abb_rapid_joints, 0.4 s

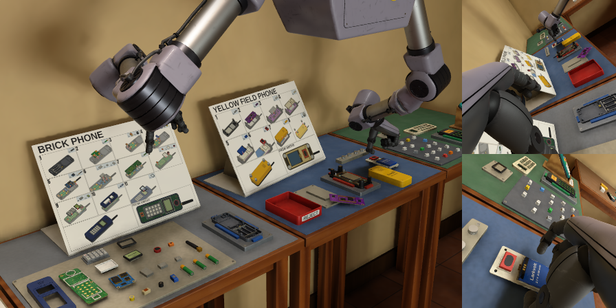R joints -13 20 73 -18 -65 112, 274 -539 53, 6 0 -100, -14 -99 -1, 35, tips 15 12 112, 24 81 114, 5 44 74, -11 40 66, -27 37 59. L joints -18 53 125 90 -68 -58, 320 281 293, 0 -17 -98, -18 97 -17, 96, tips 15 12 123, 26 -105 124, 5 -106 125, -16 -106 122, -40 -102 103. Torso joints 736. Base. Camera -834 987 767, 73 -58 -36, -63 -78 -3
T_ROB_R: MoveAbsJ [-13.1,20.4,72.8,-17.9,-65.1,111.5], vmax, fine, tool0;
T_ROB_R: g_MoveTo 34.7;
T_ROB_R: Set_thumb [15.2,12.5,112.5];
T_ROB_R: Set_index [23.9,80.6,113.6];
T_ROB_R: Set_middle [5.0,43.8,73.8];
T_ROB_R: Set_ring [-11.3,40.0,65.7];
T_ROB_R: Set_little [-27.0,37.5,59.3];
T_ROB_L: MoveAbsJ [-17.7,53.2,124.9,89.6,-68.3,-58.2], vmax, fine, tool0;
T_ROB_L: g_MoveTo 96.0;
T_ROB_L: Set_thumb [15.0,12.0,123.1];
T_ROB_L: Set_index [25.9,-105.5,124.4];
T_ROB_L: Set_middle [5.0,-106.2,125.3];
T_ROB_L: Set_ring [-16.1,-106.3,121.7];
T_ROB_L: Set_little [-39.7,-102.0,103.2];
Set_torso [735.9];
Set_base [0.0,0.0,0.0];

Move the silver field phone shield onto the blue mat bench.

T_ROB_R: MoveAbsJ [-16.9,10.4,81.8,-27.5,-72.6,111.4], vmax, fine, tool0;
T_ROB_R: g_MoveTo 34.9;
T_ROB_R: Set_thumb [15.3,12.4,112.5];
T_ROB_R: Set_index [23.6,80.6,113.6];
T_ROB_R: Set_middle [5.0,43.8,73.9];
T_ROB_R: Set_ring [-11.5,40.0,65.5];
T_ROB_R: Set_little [-27.3,37.6,58.5];
T_ROB_L: MoveAbsJ [-17.8,53.3,124.9,89.6,-68.2,-58.2], vmax, fine, tool0;
